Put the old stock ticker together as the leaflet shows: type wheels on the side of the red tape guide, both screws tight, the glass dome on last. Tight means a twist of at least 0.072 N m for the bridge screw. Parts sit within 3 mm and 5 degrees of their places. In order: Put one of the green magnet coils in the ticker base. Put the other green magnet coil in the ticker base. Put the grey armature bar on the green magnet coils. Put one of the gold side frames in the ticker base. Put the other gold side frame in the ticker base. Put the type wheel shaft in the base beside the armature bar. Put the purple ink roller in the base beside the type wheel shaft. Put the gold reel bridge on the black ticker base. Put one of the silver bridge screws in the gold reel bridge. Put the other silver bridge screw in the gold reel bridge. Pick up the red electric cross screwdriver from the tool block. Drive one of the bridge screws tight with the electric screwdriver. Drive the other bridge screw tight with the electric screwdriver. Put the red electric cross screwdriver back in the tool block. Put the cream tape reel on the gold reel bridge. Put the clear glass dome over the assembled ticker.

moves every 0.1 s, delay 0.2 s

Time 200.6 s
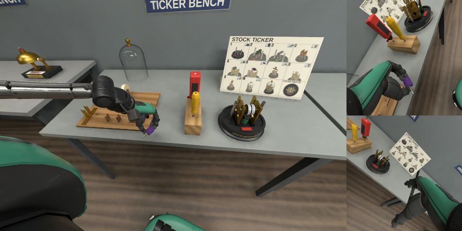C546 R614544273500600500506500600096t515488623i521606624m504606625r487607622l472604602e614554190 L466594327490599491430486430024t515469624i524430625m506431625r490457556l478458551e380515280 E524538

B528530498
B520522499
B512513499
hold
hold
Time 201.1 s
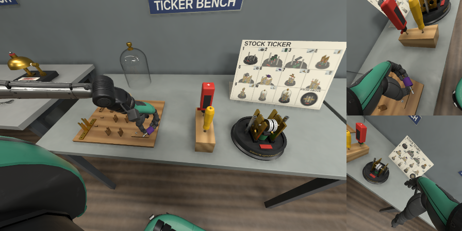C546 R614544273500600499506501600096t515488623i521606624m504606625r487607622l472604602e614554189 L466594327490599490430486430024t515469624i524430625m506431625r490457556l478458551e381515279 E524538

hold
hold
hold
L507503508500501500500
L514505514500502500500
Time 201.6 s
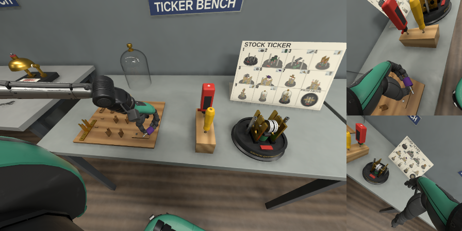C546 R614544273500600500506500600096t515488623i521606624m504606625r487607622l472604602e614554190 L466594327490599491430486430024t515469624i524430625m506431625r490457556l478458551e380515280 E524538

L519508519499502500500e508605513
L520509521499502501500
L525510522500504501500
L529513526500504501500
L533515528500504501500
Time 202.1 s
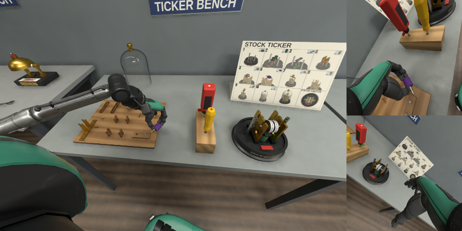C546 R614544273500600500506500600096t515488623i521606624m504606625r487607622l472604602e614554190 L475598336489599490427485433024t515469624i524430625m506431625r490457556l478458551e387555287 E524538

L531516527500504501500
L525516523500504501500
L516515515
L508512508501501500500
L503507503
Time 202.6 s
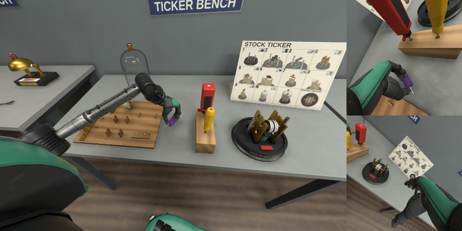C546 R614544273500600500506500600096t515488623i521606624m504606625r487607622l472604602e614554190 L489606347487598489423483439024t515469624i524430625m506431625r490457556l478458551e405570296 E524538

L501503502
hold
hold
hold
L499500500
L499502500
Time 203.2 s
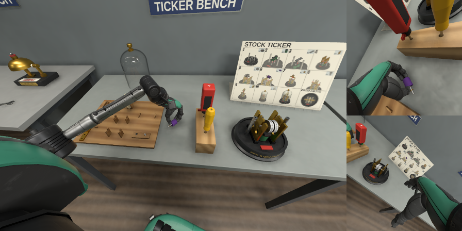C546 R614544273500600500506500600096t515488623i521606624m504606625r487607622l472604602e614554190 L490608349487599490423483439024t515469624i524430625m506431625r490457556l478458551e406571296 E524538

L500504500
L500505500
L500505499
L500505499
L500504500
L500502500
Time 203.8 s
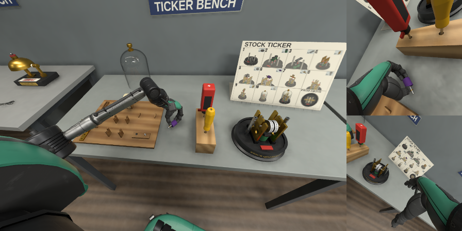C546 R614544273500600500506500600096t515488623i521606624m504606625r487607622l472604602e614554190 L490610349487599490423484439024t515469624i524430625m506431625r490457556l478458551e405571295 E524538

L500499500
hold
hold
hold
hold
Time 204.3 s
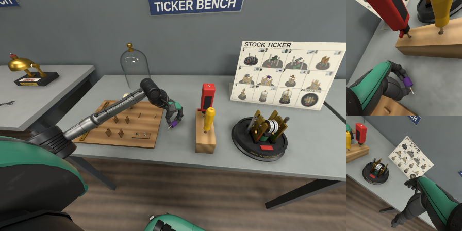C546 R614544273500600500506500600096t515488623i521606624m504606625r487607622l472604602e614554190 L490610349487599490423483439024t515470624i524430625m506431625r490457556l478458551e406571295 E524538

hold
Lt501495499i500503500m500502500
Lt500499500i500501500m500501500
Lt500501500i500499500m500499500
Lt500502500i500498500m500499500
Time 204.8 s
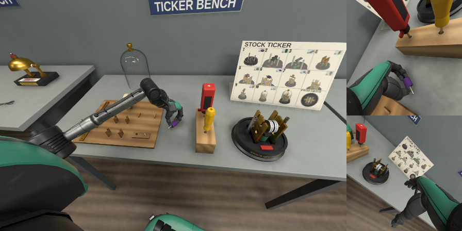C546 R614544273500600500506500600096t515488623i521606624m504606625r487607622l472604602e614554190 L490610349487599490423483439025t515470624i524429626m506430625r490457556l478458551e406571295 E524538

Lm500498500
hold
L500499500t500503500i500496500m500496500
Lm500495500
Li499496500
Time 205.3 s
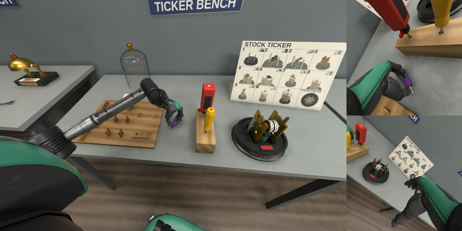C546 R614544273500600500506500600096t515488623i521606624m504606625r487607622l472604602e614554190 L490610349487599490423483439029t515472624i524427626m506429625r490457556l478458551e406571295 E524538

Lm500497500
L500499500t500506500i499496499m500495500r500501502l500501501
Lt500507500i499496499m501494500r500500504l501503503
Lr500501504l501502505
Ll500501503
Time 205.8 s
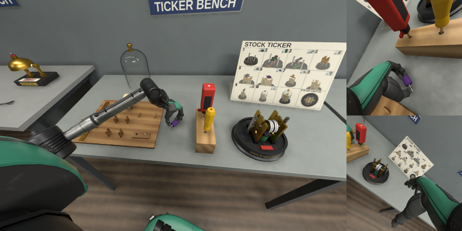C546 R614544273500600500506500600096t515488623i521606624m504606625r487607622l472604602e614554190 L490610349487599490423483439040t515477624i524421625m505423625r490458557l478459552e406571295 E524538

L500499500t500504500i499497500m502494500r500503504l500500502
Lm502494501l500499503
Lt500506500i499495501m502492501r500501505
L500499500i498497501r500500502l501500502
Lt501505500i498495500m502492500r500500502
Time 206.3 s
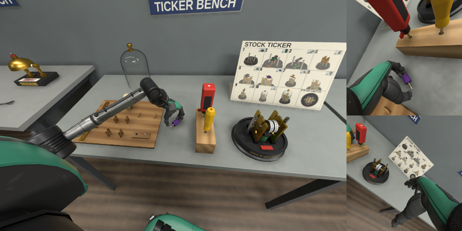C546 R614544273500600500506500600096t515488623i521606624m504606625r487607622l472604602e614554190 L490610349487599490423483439052t514484624i524416625m506417625r490460564l478460557e406571295 E524538

L500499500m502493500r500500501l500500501
L500499500t500505500i497495500m502490500l500500501
Lt500504500
L500499500t500505500i497496500m502490500
Lt500504500
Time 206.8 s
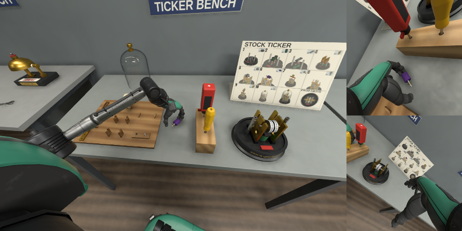C546 R614544273500600500506500600096t515488623i521606624m504606625r487607622l472604602e614554190 L490609349487599490423483439067t515491624i524408625m506410625r490460566l478461559e406571296 E524538

L500499500t500505500i497496500m502489500
Lt500504500
L500499500t500505500i497496500m502488500
hold
Li497500500
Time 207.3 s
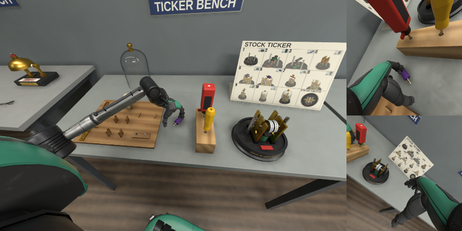C546 R614544273500600500506500600096t515488623i521606624m504606625r487607622l472604602e614554190 L490609349487599490423484439081t515497624i524400625m506403625r490460566l478461559e406571296 E524538

L500500500i497503500
Li497504500m502494499
Li497505501
Li497506501
Li497507502m502494500
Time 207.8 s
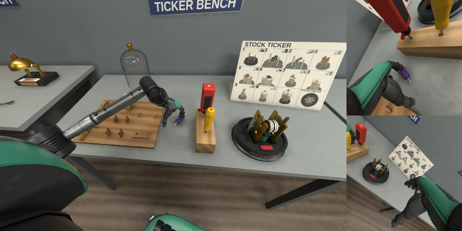C546 R614544273500600500506500600096t515488623i521606624m504606625r487607622l472604602e614554190 L490608349487599490423484439086t515500624i524397624m506401625r490460566l478461559e405571296 E524538

Li497508502m502495500
L500500500499500500500i497509502
L500498500498501501500
L500497501497500502500i497510501
L499496502497497503500i497510501
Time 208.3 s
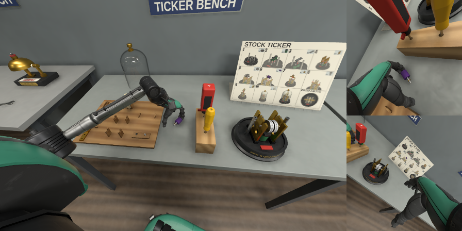C546 R614544273500600500506500600096t515488623i521606624m504606625r487607622l472604602e614554190 L490608349487598489422483439085t515500624i524399625m506402625r490460566l478461559e406571296 E524538

L498496503496494505500i498510501m502495499
L497495505493492508500
L497495506491491510500
L497495507489490510500
L496495508489489511500
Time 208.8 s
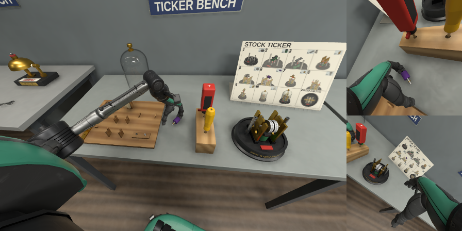C546 R614544273500600500506500600096t515488623i521606624m504606625r487607622l472604602e614554190 L488606350478595477431469434082t515500624i523402625m506404625r490460566l478461559e412570301 E524538

L496495509488488511500i498508502
L497495509488489510500m502493500
L499497508488490509500
L501497506489491508500m502492499
L503498504491492507500
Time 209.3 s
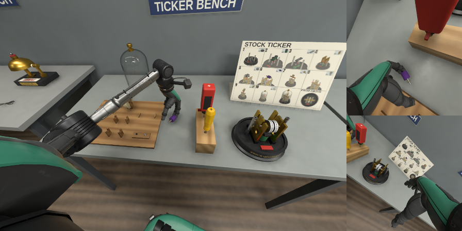C546 R614544273500600500506500600096t515488623i521606624m504606625r487607622l472604602e614554190 L486603353469583454452444432083t515500624i523403626m507403626r490460566l478461559e425568308 E524538

L503498503493494505500m501493499e514491509
L502499502495496503500i498507501m501493499
Le501492504
L500500500499499500500
hold
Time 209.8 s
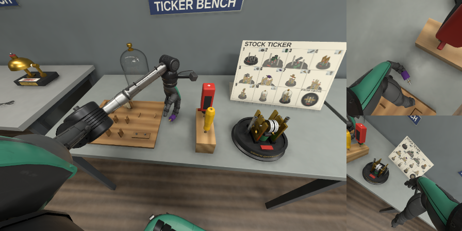C546 R614544273500600500506500600096t515488623i521606624m504606625r487607622l472604602e614554190 L487602354468574441463433436083t515500624i523403626m507403625r490460566l478461559e431564312 E524538

hold
Li498507500
hold
hold
hold
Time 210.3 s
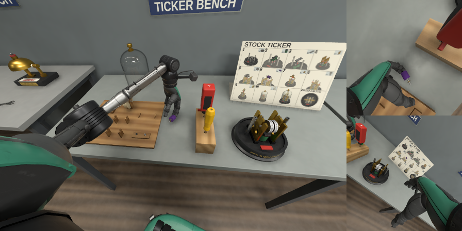C546 R614544273500600500506500600096t515488623i521606624m504606625r487607622l472604602e614554190 L487603354468574441463433436083t515500624i523403625m507403625r490460566l478461559e431564312 E524538

L500499500499500501500m500493499
L500499500497500502500e503494504
L500499500496500503500i499507501e505492505
L500499500496500503500
L500499500496500502500m501492499e506492504
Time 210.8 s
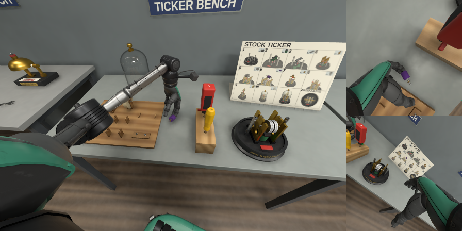C546 R614544273500600500506500600096t515488623i521606624m504606625r487607622l472604602e614554190 L487602354466571439465430438083t515500624i523403625m506403625r490460566l478461559e432562313 E524538

L500499500496500502500i499506502
L500499501495500502500e507491505
L501500500495500503500
L501500501495500503500m500494499e510491505
L501500501495500503500
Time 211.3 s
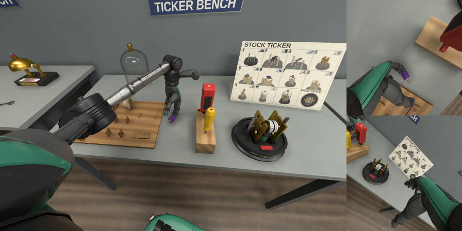C546 R614544273500600500506500600096t515488623i521606624m504606625r487607622l472604602e614554190 L487602354463565433468424444084t515500624i523402626m507402625r490460566l478461559e436558315 E524538

L501501501496500502500i499508501m500494500
L500503500e503495502
L500504500m500495500e499496502
L499504500i500507501
L500499500
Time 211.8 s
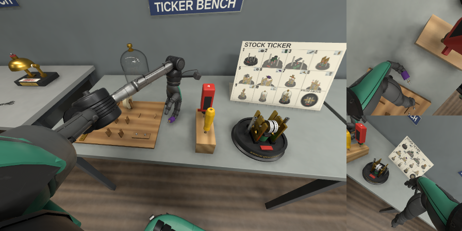C546 R614545273500600500506500600096t515488623i521606624m504606625r487607622l472604602e614554190 L487603355461560430470420448082t515500624i523404626m507403626r490460566l478461559e439555317 E524538

Li500504500m500492499
hold
L499500499
hold
Li499505501
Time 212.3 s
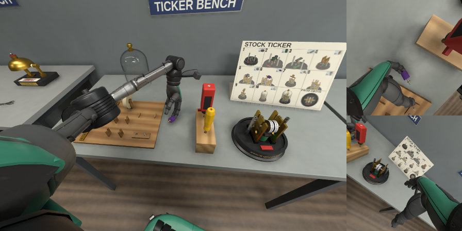C546 R614544273500600500506500600096t515488623i521606624m504606625r487607622l472604602e614554190 L487602355461560430471420448083t515500624i524403625m507402625r490460566l478461559e439555316 E524538

L500500500t500499500i500504501m499496500
Lt500497500m500501500
L501501501t500492501i500505501m500504500r500499498l501500498
L501502501r500500497
L501502502r500500497l500500497
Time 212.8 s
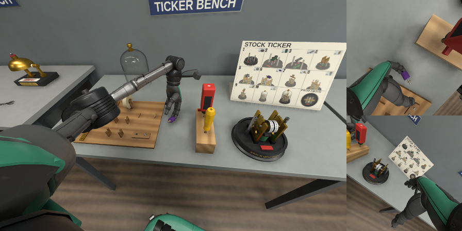C546 R614544273500600500506500600096t515488623i521606624m504606625r487607622l472604602e614554190 L487603355461560430471420448078t515497625i524404626m507405625r490460566l479461559e439555316 E524538

L501503502r500500497
L502503502t500498500i500503500m500501500l500499498
L502503502r500499498
L501503502t500498499i500502499m500499500
L501503501t500497499i500502499m500499500r500499499
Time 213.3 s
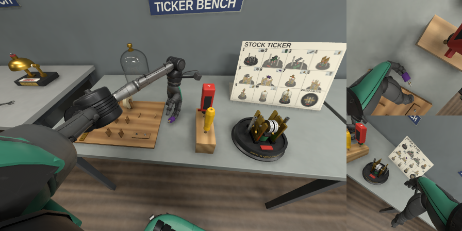C546 R614544273500600500506500600096t515488623i521606624m504606625r487607622l472604602e614554190 L488604356461560430471420448067t515492625i524409626m506411625r490460562l478460555e441555317 E524538

L501503501t500496499i500503499m500501500
L501503501t500494500i500505500m500502500
L501503501t500494500i500506500m500503500
L500502501t500494499i500505500m500503500
L500502501t500495499i500505500m500503500
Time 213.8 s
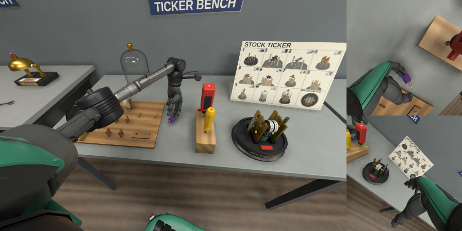C546 R614544273500600500506500600096t515488623i521606624m504606625r487607622l472604602e614554190 L489605356461560430471420448054t515485625i524416625m506417625r490459561l478459555e442555317 E524538

L500502501t500495499i500505500m500503500
L501502501t500495500i499505500m500504500r500500499l500500499
L501502501t500493500i499505500m500505500r500499498
L501502501t500493499i500506499m500505499l500500498
L500502501t501492498i500506499m500506499r500499498
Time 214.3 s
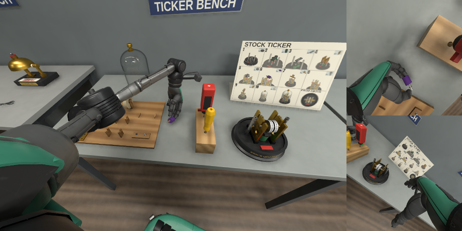C546 R614544273500600500506500600096t515488623i521606624m504606625r487607622l472604602e614554190 L489606357461560430471420448038t515476624i523423625m506423624r490459560l478459554e443555317 E524538

L500502501t500505501i500501500m501500501r500502507l501502506
L500502501t500506502
L501502501t499506502i500499501m500499502
Lt499500500m500500501
L501502501t500493499i500502500m500502500r500500499l500499499
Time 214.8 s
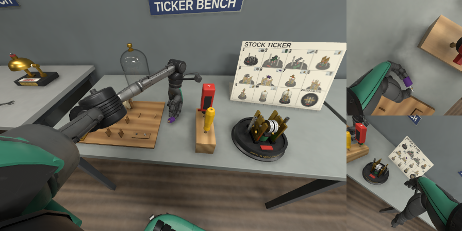C546 R614544273500600500506500600096t515488623i521606624m504606625r487607622l472604602e614554190 L489607358461560430471420448035t515477624i524428625m506427625r490460566l479462559e444555317 E524538

L500502501t501487498i500505499m500505499r500500497l501500497
L500502501t501487497i499506499m500505499l501500497
L500502501t501489497i499506499m500505499r500500497l501500497
Lt500495498m500504499r500500497l500500497
L500501501t500497500i500504500r500500497
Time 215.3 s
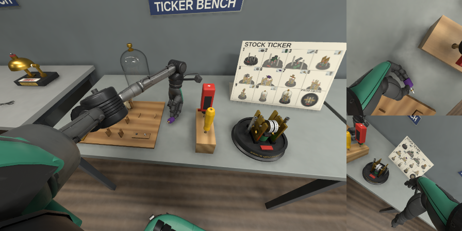C546 R614544273500600500506500600096t515488623i521606624m504606625r487607622l472604602e614554190 L490608358461560430471420448014t516463622i523434624m506434624r490460563l479461556e445555317 E524538

L500501501t500500501i500502500m500501500r500500497l500500498
L501502501t500496500i500503500m500503500r500499497l500499498
Lt500497499
L501501501t500496499i500503500m500503500r500499498l500499498
L500501501t499511503i501498501m500499502r500500503l500500503
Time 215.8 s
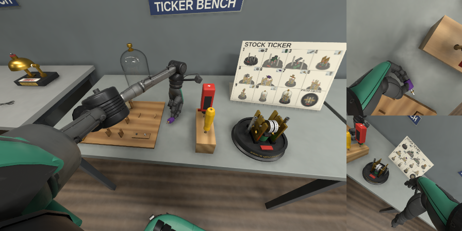C546 R614544273500600500506500600096t515488623i521606624m504606625r487607622l472604602e614554190 L490609359461560430471420448005t516458621i523439624m506438623r490460558l479460553e446555317 E524538

Lr500500508l500501507
hold
hold
Lm501499500
L500500500501500499500
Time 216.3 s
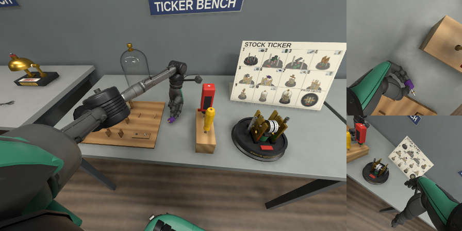C546 R614544273500600500506500600096t515488623i521606624m504606625r487607622l472604602e614554190 L490609359461560430471420448016t515469624i524437625m506438625r490459565l479461559e447555317 E524538

L499499499504500498500
L498498498506500497500m500498501
L497498497508499495500
L497498497509499494500
L497498497510500494500
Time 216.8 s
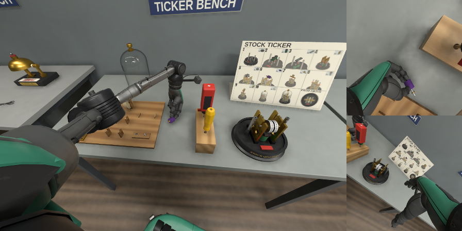C546 R614544273500600500506500600096t515488623i521606624m504606625r487607622l472604602e614554190 L490609359464567435467425442017t515469624i524437625m506437625r490459566l479461559e440557316 E524538

L498497496511500494500
L498497496511500494500
L497498495510500493500
L497498496509500494500
L498499497509500494500m500501500
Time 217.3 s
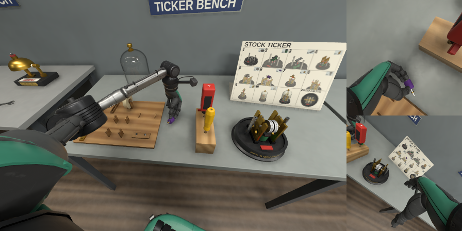C546 R614544273500600500506500600096t515488623i521606624m504606625r487607622l472604602e614554190 L489609357472581448460441429018t515469624i524437625m506436626r490459566l479461559e426560312 E524538

L499499498508500495500
L499498499507500495500
L499497499508500495500
L499498499510499494500
L499498498511500493500
